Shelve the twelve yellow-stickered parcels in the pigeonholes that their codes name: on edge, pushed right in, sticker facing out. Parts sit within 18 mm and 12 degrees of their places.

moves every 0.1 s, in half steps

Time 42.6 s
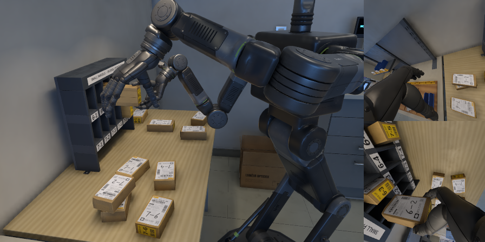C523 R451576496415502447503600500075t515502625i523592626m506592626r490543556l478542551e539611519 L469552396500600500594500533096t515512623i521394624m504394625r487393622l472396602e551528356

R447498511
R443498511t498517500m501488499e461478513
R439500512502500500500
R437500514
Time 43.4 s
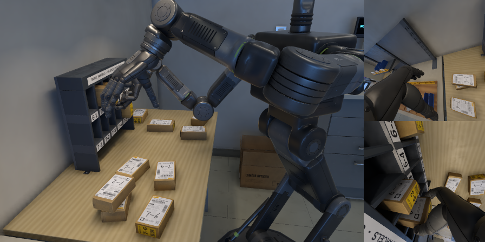C523 R425577501415504447504600500075t514502625i523592626m507592626r490543556l478542551e524601522 L469552396500600500594500533096t515512623i521394624m504394625r487393622l472396602e551528356

R469500506
R480500503t500518500m499488499
R492498501
R498496500
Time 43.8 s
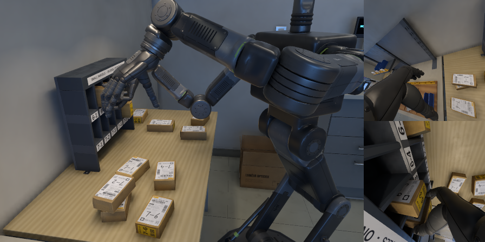C523 R421577502415504447504600500075t514502625i523592626m506592626r490543556l478542551e521599522 L469552396500600500594500533096t515512623i521394624m504394625r487393622l472396602e551528356

hold
hold
hold
R502500500t501513500i501494500m500491499
Rt500504500i500498500m500497500
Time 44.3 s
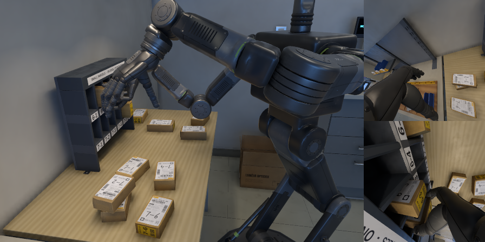C523 R421578502415504447504600500075t514502625i523592626m506592625r490543556l478542551e521599522 L469552396500600500594500533096t515512623i521394624m504394625r487393622l472396602e551528356

R502500500t500499500i500501500m500501500
R504500499i500502500m500501500
R504502499t500499500i500502500m500502500
R506502499t500499500i500502500m500502500
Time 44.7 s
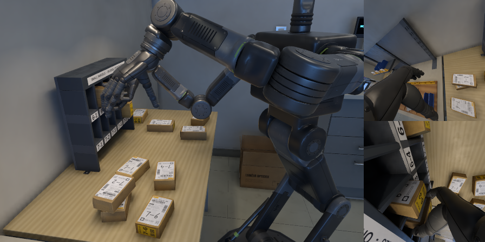C523 R421578502415503447504600500081t514499624i523595626m505595625r490543556l478542551e521599522 L469552396500600500594500533096t515512623i521394624m504394625r487393622l472396602e551528356

R512500498t500495500i500506500m500507500r500499501l500499501
R520498497t500490499i500508499m500511500r500499502l501497503
R536494497t501489498i500507499m501509500r500498506l500499504
R556494499504500499500t501492498i501504499r500499504l501498504e528518511
